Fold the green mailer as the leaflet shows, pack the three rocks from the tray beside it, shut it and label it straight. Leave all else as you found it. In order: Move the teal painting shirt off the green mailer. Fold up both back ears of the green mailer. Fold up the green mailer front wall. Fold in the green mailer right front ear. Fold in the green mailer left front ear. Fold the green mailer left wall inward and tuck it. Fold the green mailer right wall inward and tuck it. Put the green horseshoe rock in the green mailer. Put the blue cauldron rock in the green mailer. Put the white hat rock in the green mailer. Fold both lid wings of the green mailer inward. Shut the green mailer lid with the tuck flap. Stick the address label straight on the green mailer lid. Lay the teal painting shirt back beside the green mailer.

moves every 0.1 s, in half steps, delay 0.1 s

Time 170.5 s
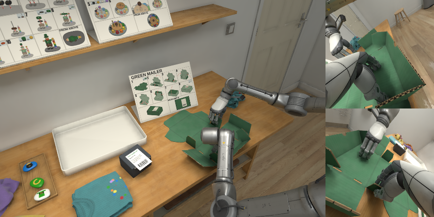C538 R577726506500600500425500434012t516534634i525563635m506562635r489562631e666676479 L568735455498600504441502419084t510500633i525400635m506400635r489398631e554693349

Rt501505500i500495500m500495500r500495500 Lm501498501
Ri500495500 Lt500498501i499498501
Rt501505500i500496500 Li499497501m501497502
R499502501t501508497i499496498m500498498r500496500
R497504503t502517494i498493496m500495497r500497499 Lt500498500
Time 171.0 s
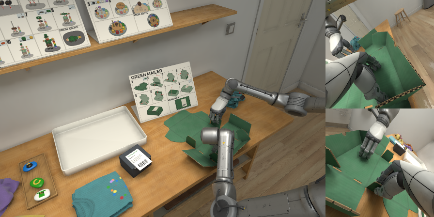C538 R577726506500600500425500434001t516538635i525556636m506556636r489556632e666676479 L568735455498600504441502419083t510500634i525400636m507400635r489398631e554693349

Rt503525489i497488494m499492496r500495498 Lm500498500
Rt502524490i498489495r500494497 Lt500494501i499500500m500501500
R499500504500500500500t502524490r500495498 Lt500491501i499503500m500502500
Rt502524490 Lt500492501i499502500
Rt502524490 Lt500492501m500501500
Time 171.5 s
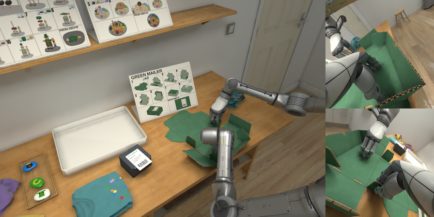C538 R576727507500600500425500434000t517541634i525554634m506555635r488555632e665676479 L568735455499600504441502419083t510500634i525400636m506400635r489398631e554693349

R499500501501500501500t502524490 Lt500493500
R499500501503500503500t502524490 L498536496493500505500t500494500i500501500
R501498499507500507500t502524490r501494497 Lt500494500
R507496495515502513500t502524490
R515494489524502521500t501524490 Lt500496500m500500501
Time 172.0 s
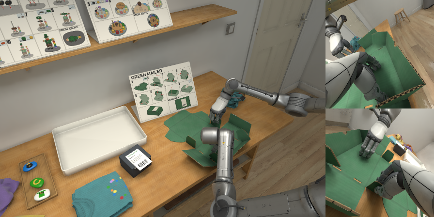C538 R576727506497600503425500433000t517541634i525554634m506555635r489555632e667678479 L568735455498600504441502419084t510499633i525400635m507400635r489398631e554693349

R520492481533500530500t501523490i497490496 Lt500497501
R523492475536500532500t501524490 Li499500500
R526494472534500531500t501524491m500492496
R527500470534500531500t501524490r499495498e576564452 Lt500498500
R528508469534500531500t501524490
